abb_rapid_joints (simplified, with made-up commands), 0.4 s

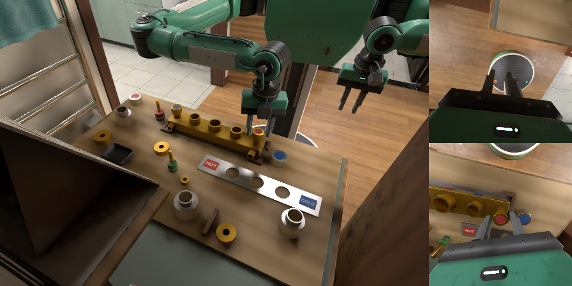R joints 83 33 -83 109 85 -95 -116, 531 -99 90, 1 0 -100, -21 98 0, 42. L joints 99 43 -96 136 -86 86 -97, 380 141 118, 0 0 -100, -16 -99 0, 26. Torso joints 549. Camera 1076 -76 560, -69 -19 -70, -27 96 1
T_ROB_R: MoveAbsJ [82.8,33.0,-82.7,109.2,84.6,-94.9,-116.3], v10, fine, tool0;
T_ROB_R: g_MoveTo 42.1;
T_ROB_L: MoveAbsJ [98.9,43.3,-95.7,136.3,-85.6,85.7,-97.0], v10, fine, tool0;
T_ROB_L: g_MoveTo 26.2;
Set_torso [549.3];

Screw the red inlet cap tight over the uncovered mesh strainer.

T_ROB_R: MoveAbsJ [82.4,33.0,-82.3,109.2,84.4,-95.4,-105.2], v10, fine, tool0;
T_ROB_R: g_MoveTo 20.1;
